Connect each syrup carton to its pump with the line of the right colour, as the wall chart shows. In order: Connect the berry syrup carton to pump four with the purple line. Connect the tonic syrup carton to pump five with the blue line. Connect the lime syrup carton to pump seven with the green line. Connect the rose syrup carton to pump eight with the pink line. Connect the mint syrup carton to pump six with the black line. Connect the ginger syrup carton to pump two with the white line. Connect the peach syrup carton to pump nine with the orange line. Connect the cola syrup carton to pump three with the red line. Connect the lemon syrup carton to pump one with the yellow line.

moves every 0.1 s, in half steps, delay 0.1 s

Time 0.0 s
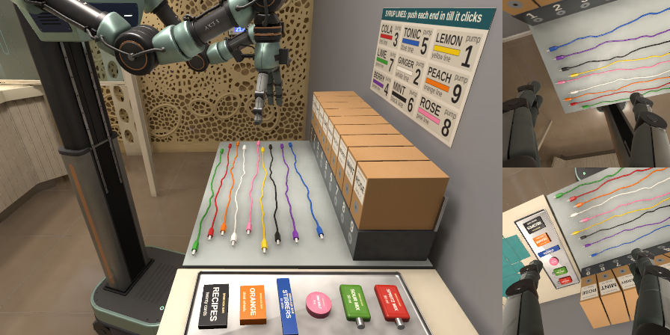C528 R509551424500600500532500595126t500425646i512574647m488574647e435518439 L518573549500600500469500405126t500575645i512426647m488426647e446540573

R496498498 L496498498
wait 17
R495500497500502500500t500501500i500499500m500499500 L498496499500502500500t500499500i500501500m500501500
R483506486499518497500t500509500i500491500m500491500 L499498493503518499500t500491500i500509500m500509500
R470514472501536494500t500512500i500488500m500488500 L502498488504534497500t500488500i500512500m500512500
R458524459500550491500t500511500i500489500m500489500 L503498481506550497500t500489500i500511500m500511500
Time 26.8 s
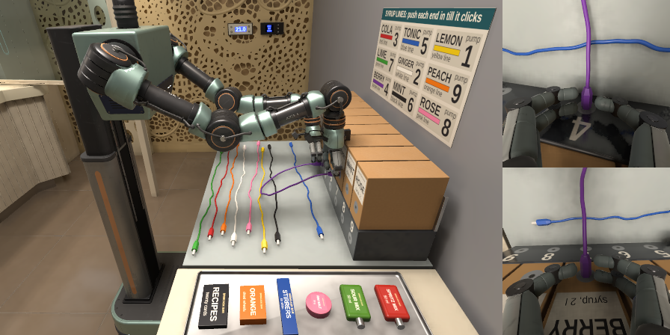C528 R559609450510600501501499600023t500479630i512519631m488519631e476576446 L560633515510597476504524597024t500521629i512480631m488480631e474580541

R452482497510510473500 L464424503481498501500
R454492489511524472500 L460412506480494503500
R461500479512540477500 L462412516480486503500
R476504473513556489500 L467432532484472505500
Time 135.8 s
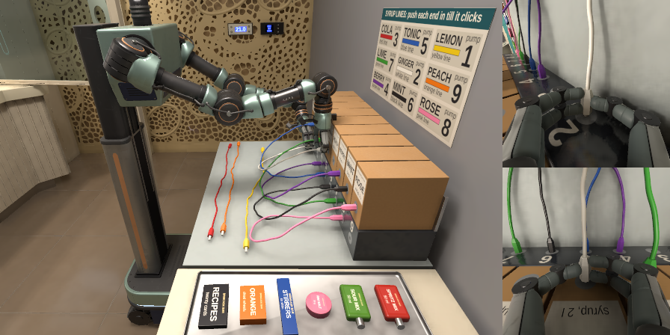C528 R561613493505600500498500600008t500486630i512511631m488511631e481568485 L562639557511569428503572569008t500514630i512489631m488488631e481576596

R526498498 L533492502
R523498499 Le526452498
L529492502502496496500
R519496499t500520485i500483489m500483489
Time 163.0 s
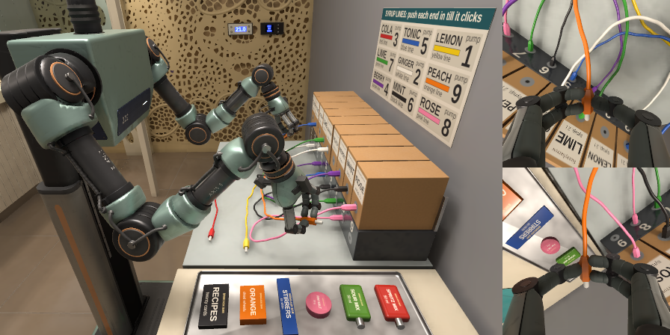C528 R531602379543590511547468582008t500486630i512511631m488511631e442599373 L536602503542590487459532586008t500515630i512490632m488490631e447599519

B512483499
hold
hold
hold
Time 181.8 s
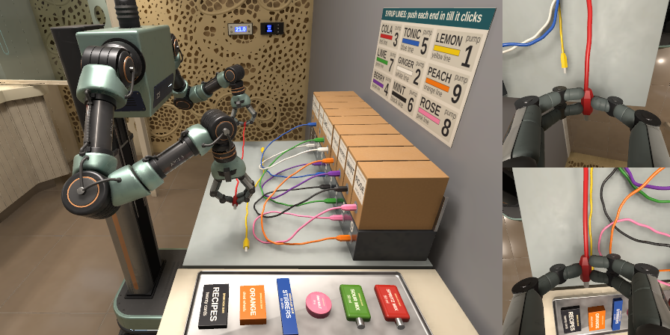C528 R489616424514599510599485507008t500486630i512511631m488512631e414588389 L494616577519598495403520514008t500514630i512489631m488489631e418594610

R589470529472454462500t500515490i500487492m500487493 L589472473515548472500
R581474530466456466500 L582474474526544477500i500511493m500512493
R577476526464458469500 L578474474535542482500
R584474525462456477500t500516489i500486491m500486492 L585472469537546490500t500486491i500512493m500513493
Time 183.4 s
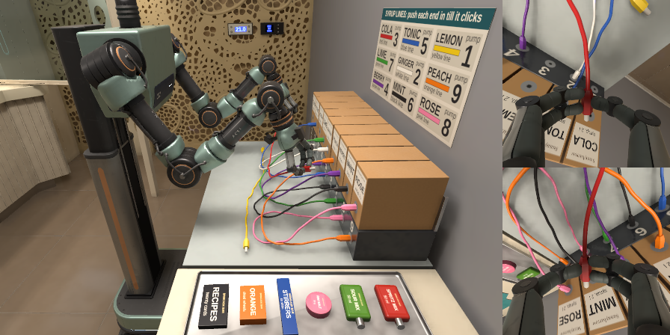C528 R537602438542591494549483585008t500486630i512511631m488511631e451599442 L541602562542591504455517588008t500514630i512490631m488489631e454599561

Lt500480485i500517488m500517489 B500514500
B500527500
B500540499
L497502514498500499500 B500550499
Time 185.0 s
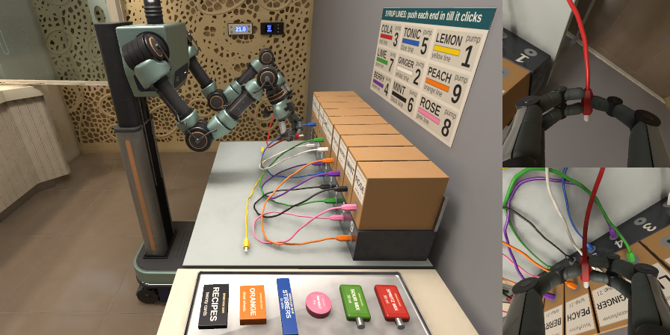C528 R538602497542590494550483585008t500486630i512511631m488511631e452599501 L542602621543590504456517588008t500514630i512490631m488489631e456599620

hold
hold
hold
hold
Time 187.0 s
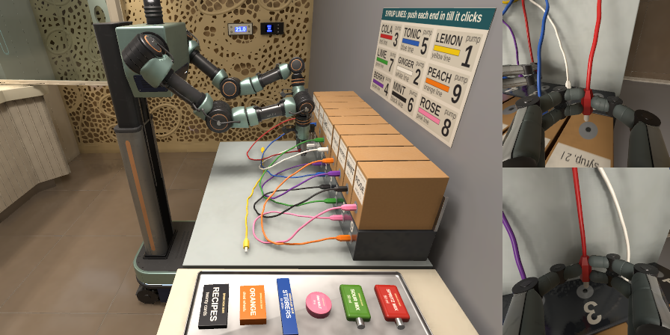C528 R552636537506597522500478597008t500486630i512511631m488511631e469584518 L554613579506596474507526596008t500514630i512490631m488489631e475580604

L497498501
R498498499498500499500
hold
hold
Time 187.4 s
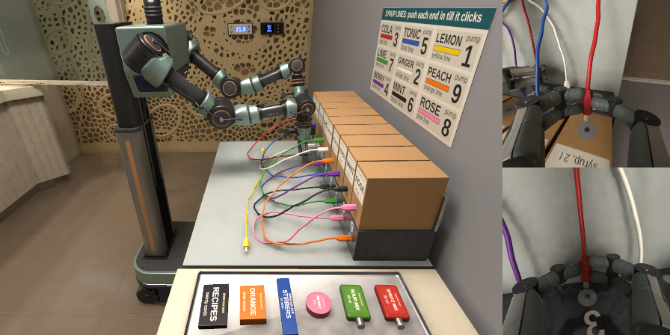C528 R553638537506598518501482598008t500486630i512511631m488511631e470583518 L554613579506596474507526596008t500514630i512490631m488489631e475580604

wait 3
R496496498
hold
R496496500
R496498500
hold
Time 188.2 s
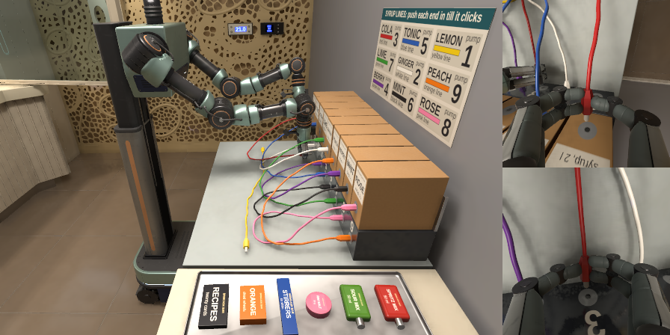C528 R553638536506598517500482598008t500486630i512511631m488511631e469584518 L554613579506596474507526596008t500514630i512490631m488489631e475580604

hold
R511498501 L511498501502498505500
R525498504499500502500 L522496501501498510500
R528498504 L524496502501498507500
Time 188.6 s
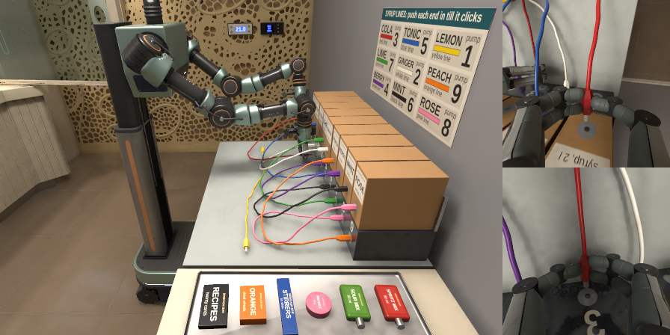C528 R555638537506598517500483598008t500486630i512511631m488511631e472580518 L557613579503597474505525597008t500514630i512490631m488489631e479576605

R521498500 L518498501
R514496499 L512496499
R509496500500502496500 L510494499
R509496500501502494500t500520486i500483488m500484491 L509496500
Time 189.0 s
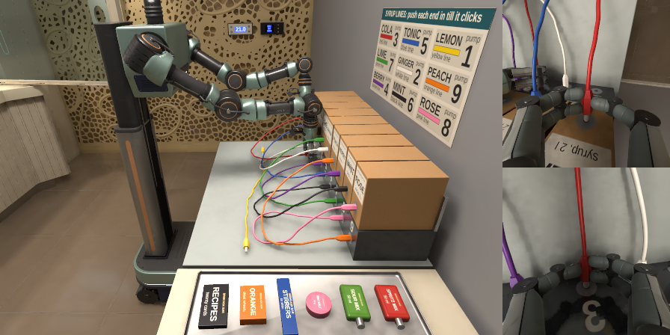C528 R559638537506598517501483599008t500486630i512511631m488511631e476576517 L560613580502597474505526597008t500514630i512490631m488489631e481572606

R506498501501502494500 L509498500
R505496498
R503496499499500497500
hold
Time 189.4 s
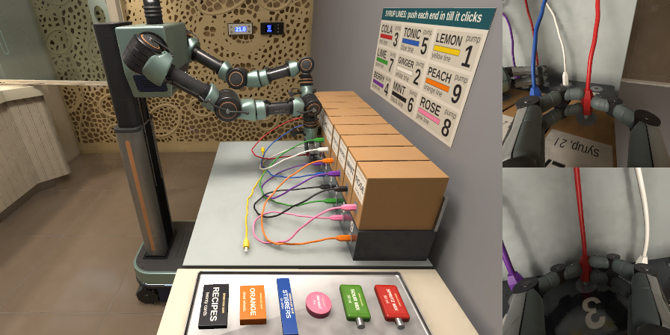C528 R560639537509598517501483598008t500486630i512511631m488512631e476576517 L562613579501597474505526597008t500514630i512490631m488489631e483570606

hold
R507494499500500496500 L509496500499498497500
R514494499501500494500 L513496500499498493500
R519494499 L518496501
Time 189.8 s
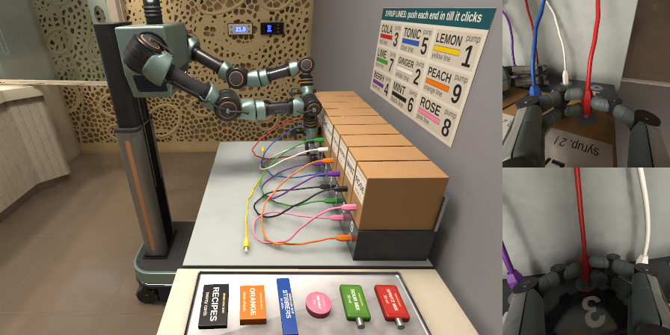C528 R562639537510598517501483598008t500486630i512511631m488512631e476575517 L563613579503597474504526597008t500514630i512490631m488489631e483569606

R519494499500502496500 L518496501
R523494499 L522494501
R526494498 L525494500
R526494498499500497500t500519485i500483489m500483489 L522496501
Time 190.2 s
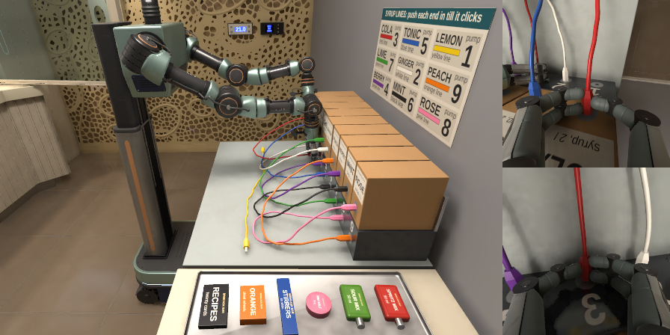C528 R562639537511598517501482598008t500486630i512511631m488511631e478573517 L564613579504597474504526597008t500514630i512490631m488489631e485567607

R526494498 L520496501
hold
L518496501
R510494499 L509496500
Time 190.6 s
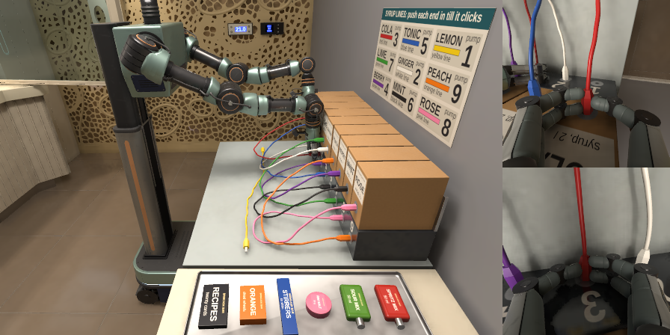C528 R563639537510598517501483598008t500486630i512511631m488511631e481569516 L565613579504597474504526597008t500514630i512490631m488489631e485566607

R501494498 L499496502
R494494499 L495496502
R491494500 L490496501
hold
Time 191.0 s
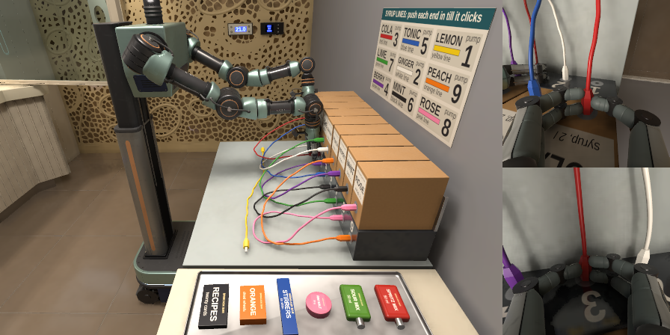C528 R563639537511598517501483598008t500486630i512511631m488511631e478574517 L565613579505596474505526597008t500514630i512490631m488489631e484569607

hold
R496494500t500515489i500487493m500487492 L496496500t500485489i500513492m500513492
R498494499t500506497i500495498m500495498 L499496502t500494497i500505498m500505498
Rt500499500i500501500m500501500 L499494502t500501500i500499500m500499500
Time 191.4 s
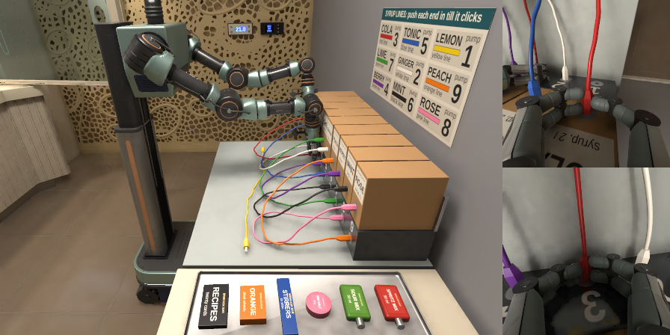C528 R563639537511598517501483599008t500486630i512511631m488511631e477575517 L564613579505596474505526597008t500514630i512490631m488489631e483570606

R498494499t500498500i500502500m500502500 Lt500502500i500498500m500498500
R498494499t500496499i500504499m500504499 L499494502t500504500i500496500m500496500
R496490498t500495500i500505500m500505500 L496490503t500505500i500495500m500495500
R490480497505500498500t500494500i500507500m500507500 L486482504498500499500t500506499i500491499m500492499
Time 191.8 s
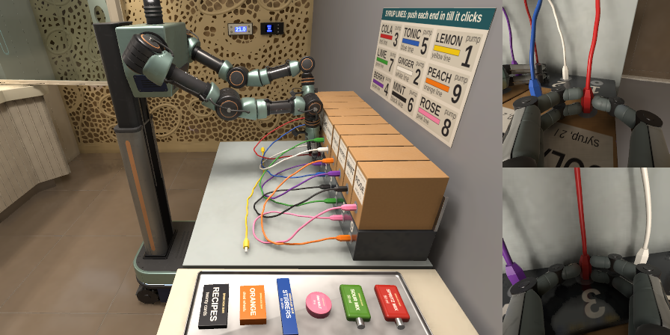C528 R563638537512598517501483598014t500483630i512514631m488514631e477575517 L565612580505596474505526597013t500517630i512487632m488486631e484569607

R481466497512500499500t500496500m500506500 L477476506496500500500i500493499
R473448495513500500500 L461474509488496496500
R468432496513500500500 L446474512481492492500t500501500
R460418499513500500500 L432482525478480495500t500499500
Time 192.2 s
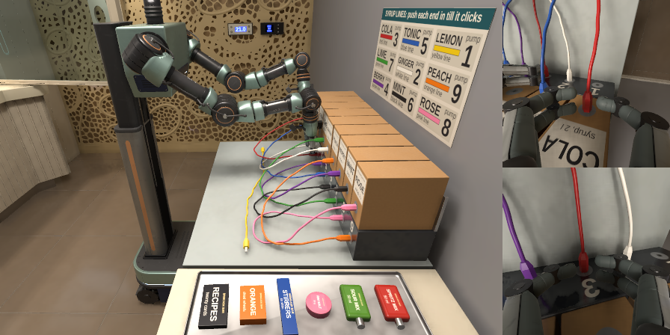C528 R560629536512596524501475597024t500479630i512520631m488520631e473580516 L559607581508595469503531595025t500522629i512480631m488480630e480574607

R454404498513504500500 L423488542476468498500
R446414487513514500500 L426496562477454506500t500499500
R436434470513526500500 L432498577476442515500
R426460447516542500500 L437500584482436520500
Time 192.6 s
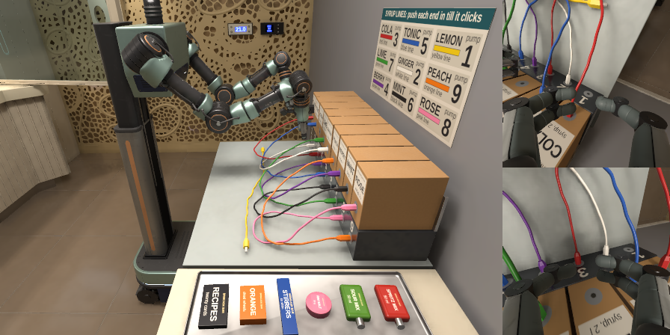C528 R549611534515593533508466594025t500478630i512520631m488521631e468586515 L544605591518588457478547586025t500521629i512479631m488479630e466591616

R420480430521554500500 L438500582490436522500
R415492422516560500500 L439498580495438522500
R410496418506566501500 L438498582495436522500
R410496418509566514500 L438498585495436522500
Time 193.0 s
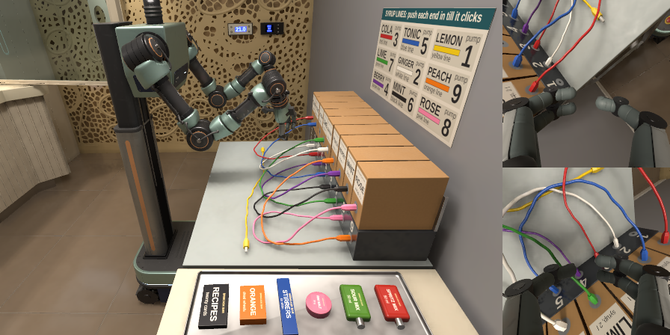C528 R531607518532589532547455576025t500478630i512520631m488521631e447602500 L530605611525589462431544557025t500521629i512479631m488479630e451599641

R413496417519566528500 L439500588497436523500
R419496418521562532500 L444500579502438522500
R424498418516560529500 L446500571508442518500
R427496424511556526500 L453498561510450515500
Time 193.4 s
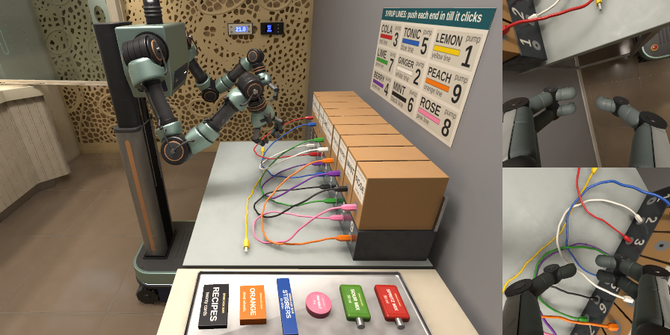C528 R515606503530591529580460545025t500478630i512520631m488521631e437602479 L519605627527593473409533524025t500521629i512479631m488479630e441596658

R428494427509554530500 L460498553505458512500
R431494434504552531500 L471498541501468510500
R440496443493548526500 L484498521
R455496457487538516500
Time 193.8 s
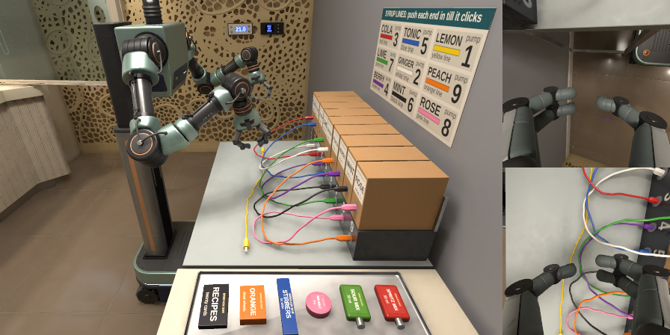C528 R500605488521595522597477509025t500478630i512520631m488521631e423587449 L512605638525595484403525499025t500521629i512479631m488479630e434589673

R476496478491520509500 L500500500500500500500
R492498494
hold
L497498501
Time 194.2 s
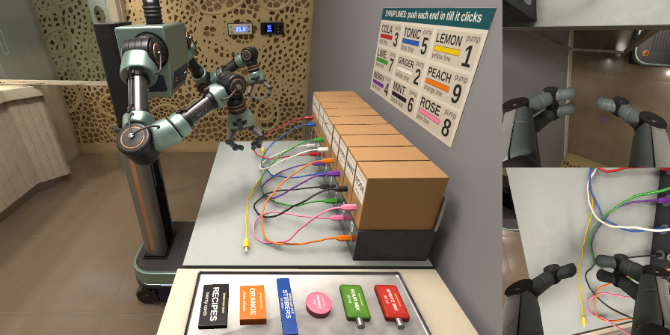C528 R495605484518597515598483497025t500478630i512520631m488521631e420581442 L512605638525595484403525499025t500521629i512479631m488479630e434589674

B500498500
B500491500
B500479500
L498496495 B501467500
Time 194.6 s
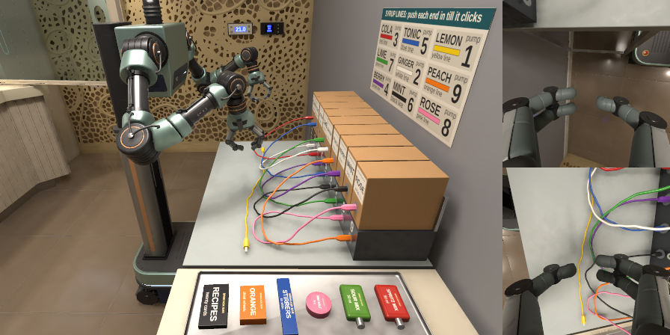C528 R495605482517597514598483497025t500478630i512520631m488521631e420581441 L512606636525595483403525499025t500521629i512479631m488479630e433589672

B501455499
B501447499
B500440499
B500437499
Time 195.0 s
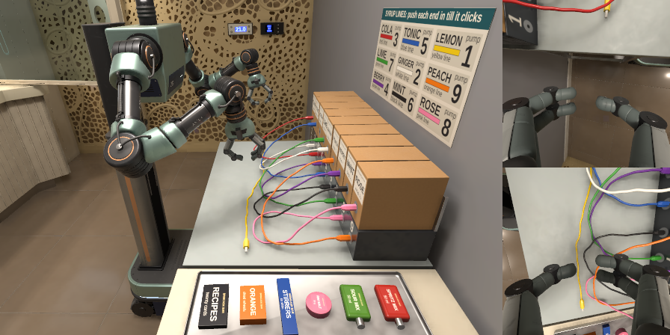C528 R495605461517597515598483497025t500478630i512520631m488521631e420580423 L512605615525595484403525499025t500521629i512479631m488479630e434589654

B501435499
B501436500
B501437500
B500444499
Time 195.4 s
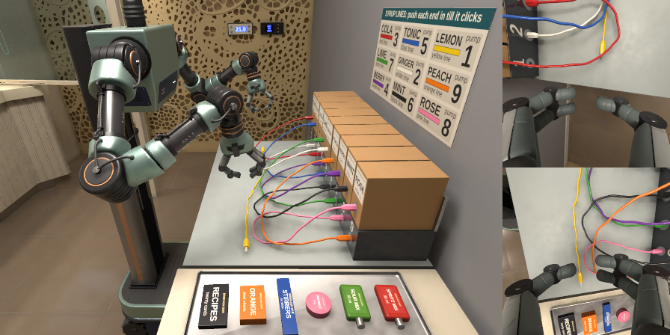C528 R494605434518597515598483497025t500478630i512520631m488521631e419581396 L511605587525595484403525499025t500521629i512479631m488479630e433589627

B501452499
R495496504498500499500 B500461499
B500472500
B500485500
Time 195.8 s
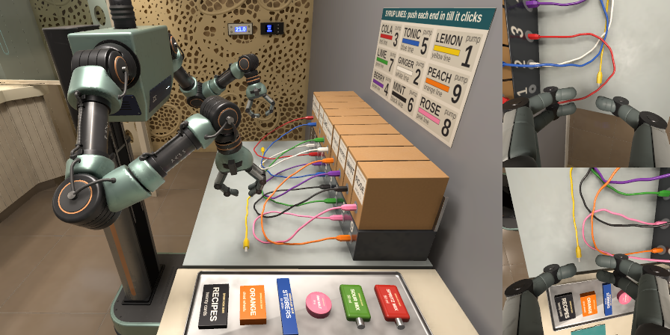C528 R493605413518597515598482497025t500478630i512520631m488521631e418581374 L511605567525596484403525500025t500521629i512479631m488479630e433589606

hold
hold
hold
hold
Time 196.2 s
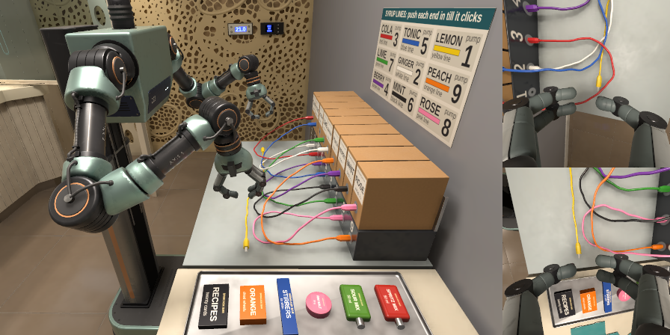C528 R493605412518597514598482497025t500478630i512520631m488521631e418581371 L511606566525595483403525499025t500521629i512479631m488479630e433589602

hold
R498526499498500499500 L497524494504500502500
R498554504496500500500 L497552496506498506500
R498576508493500501500 L497576496507496508500
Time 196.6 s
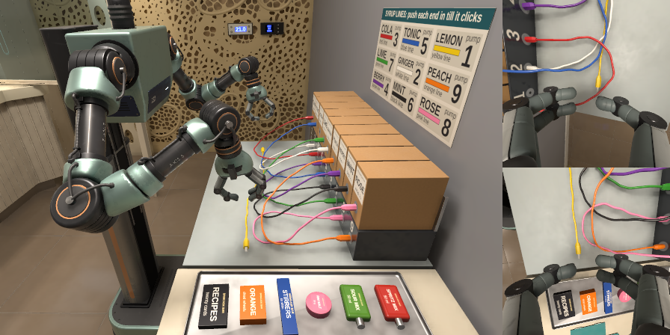C528 R493609412518597513598482497025t500478630i512520631m488521631e418583372 L511609565524596485403524500025t500521629i512479631m488479630e432590600

R500582509491500500500 L497584494509498509500
R498578508491498500500 L497578494510498507500
R497564505491498500500 L496562495508498506500
R496538503 L496536495
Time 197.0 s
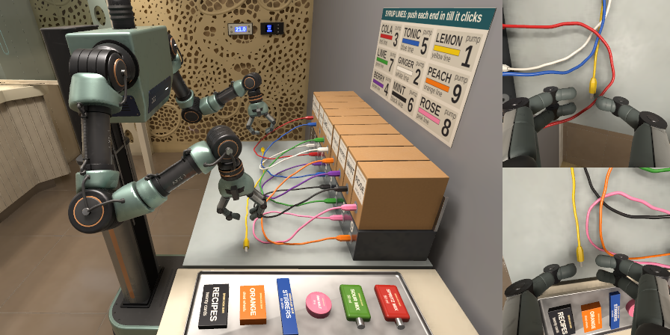C528 R494627413517598507598483499025t500478630i512520631m488521631e411599391 L511627564517598492401517499025t500521629i512479631m488479630e429602583

L498512499504500502500
hold
hold
hold
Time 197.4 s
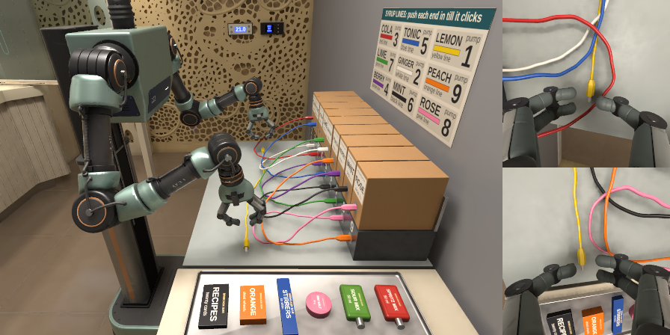C528 R493629413517598506598483499025t500478630i512520631m488521631e411600393 L511629564516598493401516499025t500521629i512479631m488479630e429602581

hold
R499498502
L499496502
hold
R500498500
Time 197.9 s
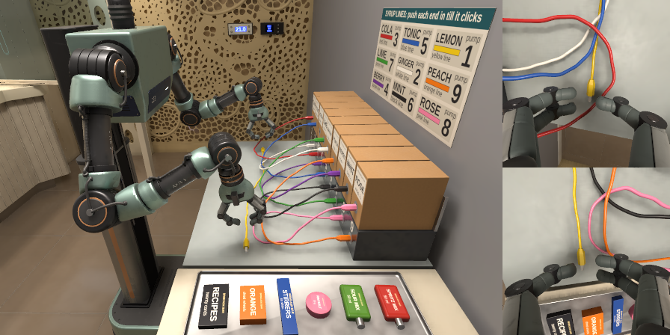C528 R494629413518598506598482499025t500478630i512520631m488521631e411600393 L511629564516598493401516499025t500521629i512479631m488479630e429602581

hold
hold
R499526497488502509500 L501528503511500508500
R501554494478502520500 L502556501522500519500
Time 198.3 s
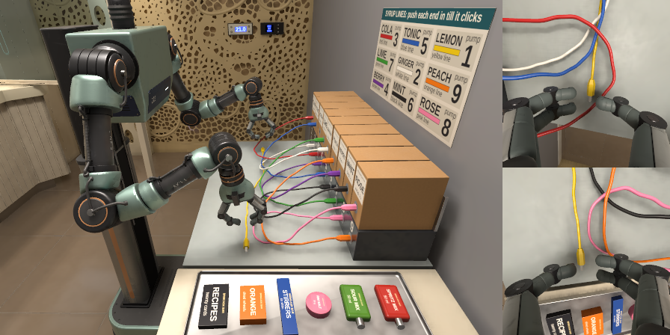C528 R494629413517598505599483499025t500478630i512520631m488521631e411600394 L511629564516599494401516499025t500521629i512479631m488479630e429602581

R502568496478500524500 L501570498523500524500
R500564496480500521500 L500564500519500519500
R497548496486500513500 L496548503512500511500
R496530498 L496532503
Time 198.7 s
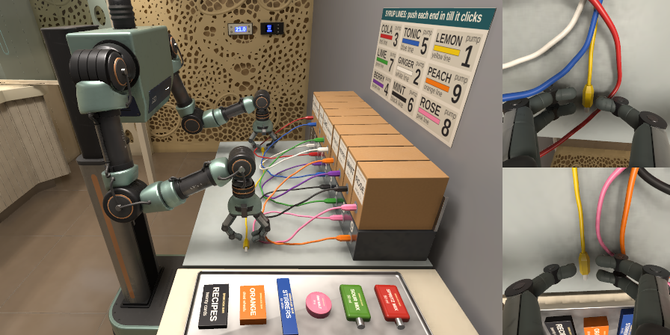C528 R494644412501600491600499500025t500478630i512520631m488521631e417607413 L511644565501600509400501501024t500521629i512479631m488479630e433606565

R495514497 L496514503
Lt500501501
hold
Rt500506500i500495500m500495500 Lt500498501i500504499m500504500
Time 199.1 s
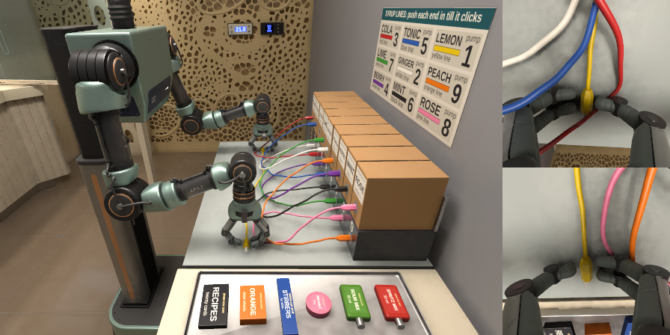C528 R494646411500599489600500500025t500478630i512520631m488521631e416608416 L511646565501600510400501501023t500520628i512479631m488479630e433606563

Rt500507500m500494500 Lt500497501i500505500m500505500
Ri500495500 Lt500497501i500505500
Rt500504500i500495500m500494500 Lt500497501i500505500m500505500
Ri500495500m500494500 Li500505500m500505500
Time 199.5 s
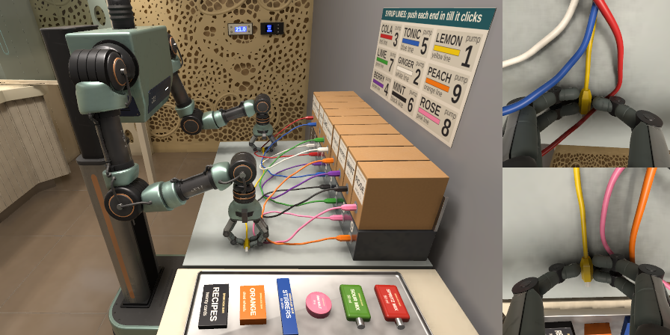C528 R494646411500599489600500500013t500485630i512515631m488515631e416608416 L511646565501600510400500501015t500516629i512485631m488484630e433606563

Rt500497499i500497499m500499499 Lt500498500i500505500m500500501
Rt500500498m500498498 Lt500497500i500505500m500499500
Rt500502497 Lt500501500i500501500m500501500
Rt500504498i500498499m500497499 Lt500498499i500502499m500504499
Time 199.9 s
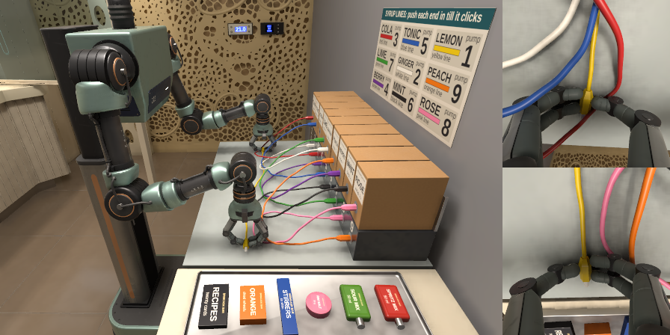C528 R494646411500599489600500500012t500484629i512512631m488513630e416608416 L511646565501600510400501501012t500515630i512488631m488485631e433606563

Li500503498m500505498
Rm500497499
Lt500497499
hold
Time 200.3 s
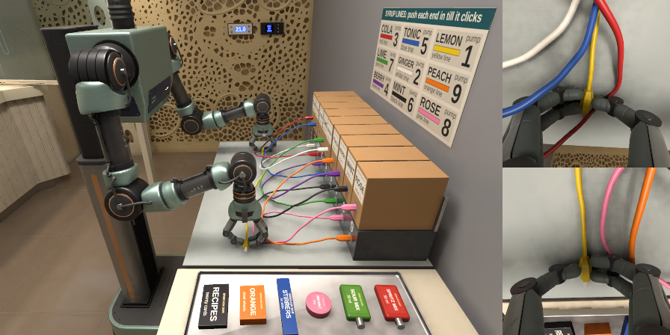C528 R494646411500599489600500500010t500485629i512512631m488512630e416608416 L511646565501600510400501501011t500515629i512488630m488486631e433606563

R500492500 L497494501
R500484500 L497486501
R500474500504500497500 L499476502497500496500i500503499m500504499
R498468499506500492500t500504499i500497499m500497498 L499468502495500493500
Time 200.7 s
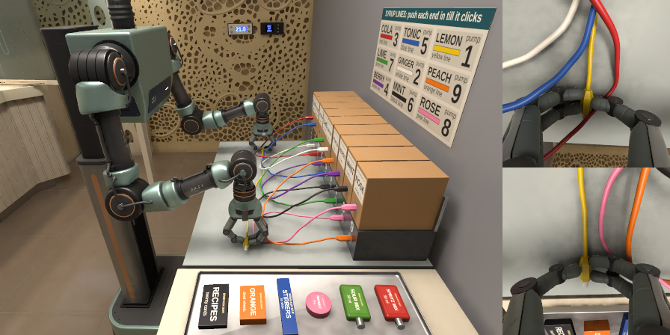C528 R494643411501600490600499500010t500485629i512512630m488512630e417608415 L511644565501600509400501501009t500515629i512488631m488487630e433606564

R496466498511500488500m500496498 L497466501490500490500t500496498i500504498m500504498
R494468499514500487500i500496499 L497468501486500488500t500495497i500505498m500505498
R496478500509500491500t500505498i500496498m500495498 L497478501490500490500t500494497
Rt500506497i500495497m500494497 Li500506497m500505498
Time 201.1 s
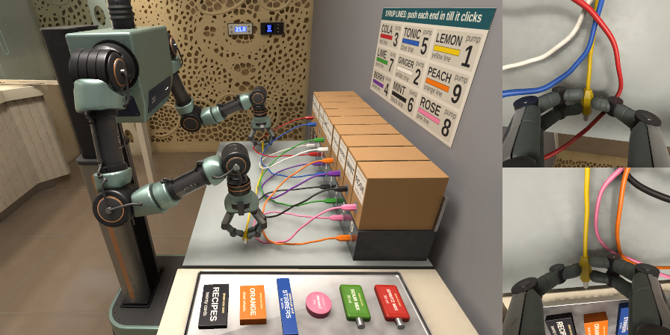C528 R494637411509600498600491500009t500485629i512512631m488512630e414605405 L511638565509600502400509500009t500515629i512489631m488488630e431605572

L499498502
hold
hold
hold
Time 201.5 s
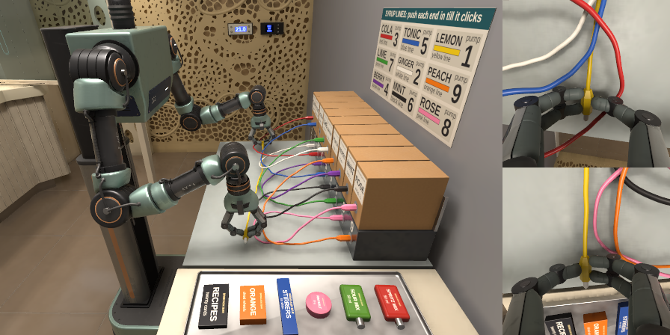C528 R494638411509600498600491500009t500485630i512511631m488512630e414605405 L511638565509600501400509500009t500515629i512489631m488488630e431605572

R496498498 L496498500
R496500498
hold
hold
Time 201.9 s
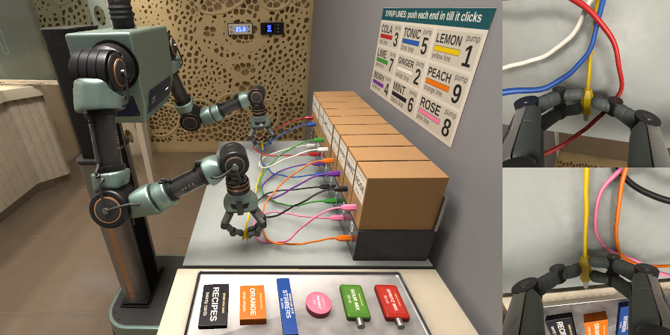C528 R494638411509600498600491500009t500485630i512511631m488512630e413605404 L511638565509600501400509500009t500515629i512489631m488488630e430605572

hold
R474476502507502499500t500511494i500491495m500490495 L503476499498502495500t500488493i500510494m500510495
R451456503513504500500 L506454497498502487500
R437442503516504504500t500512493i500490495m500489494 L507438495495502484500t500487493i500511494
R438436505517502507500 L503436495492502485500t500487492m500511495
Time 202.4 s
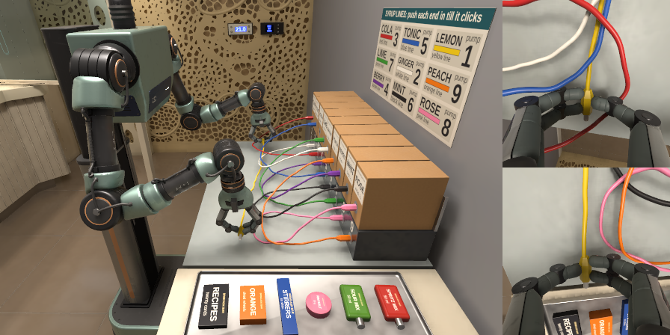C528 R489633412509600502600491498008t500486630i512511631m488511630e410601396 L512633565513599500401513501008t500514630i512489631m488488630e430605574

R444430506516500509500t500513492i500490494 L504432497490502485500t500486491i500512493m500511494
R456426506513500509500i500489494m500488494 L502428501485500490500i500513493m500512494
R466420504510500510500 L501420503481500492500
R486416504508496502500t500514491i500488493m500487493 L504418502480506494500t500485490i500513492m500513493
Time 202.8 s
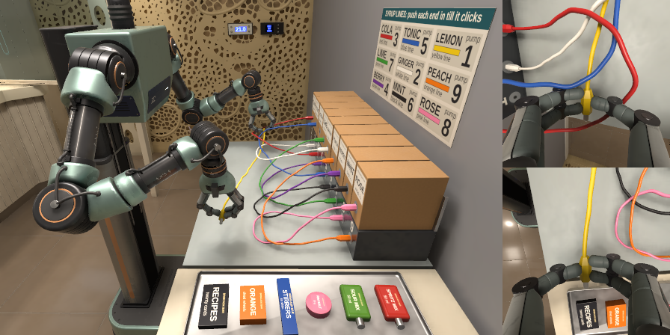C528 R477617413504599513600497496008t500486630i512511631m488511630e408576367 L513617564524597491403524500008t500514630i512489632m488488631e432598589

R511412506506490494500 L507414499480512494500
R538430509504480484500t500515490i500488492m500487492 L516430495483520493500t500483489i500514491m500514492
R561456513501470473500 L526456489489530492500
R578478515497466464500 L535476482498536487500
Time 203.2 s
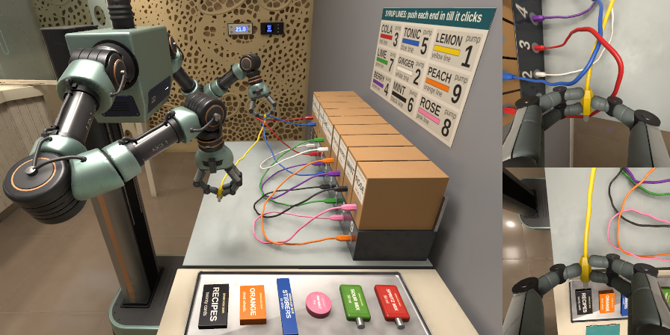C528 R482602415509598516599489507008t500486630i512511631m488511630e415570363 L516602563526594477405529508008t500514630i512489632m488489631e438589600

R589492516492462460500t500516489i500487491m500486491 L539490478511542483500t500482488i500516490m500515491
R593500518489460458500 L542498477521544482500
R590502519484460462500t500517488i500486491m500485491 L540502476524542481500t500481487m500516491
R585502519479464468500 L537502477524538481500
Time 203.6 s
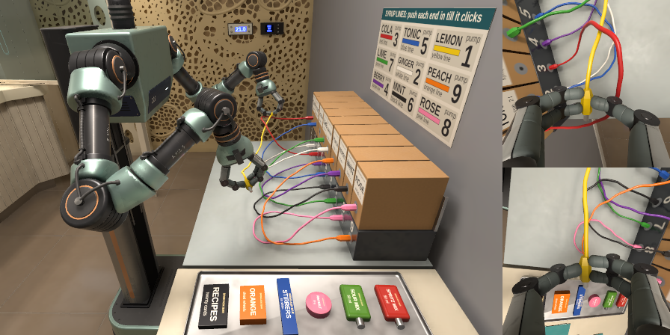C528 R499600418529594517589467531008t500486630i512511631m488511630e422586376 L523600559529593476414536535007t500514630i512489632m488488631e444593590

R583502519473466474500 L535502480525536484500t500481486i500517489m500517490
R587502520466464479500t500519487i500485490m500484490 L536502479532540483500
R593504521460462485500 L540502476537542481500t500480485i500518488m500518489
R592504520456462492500 L537502477536542483500
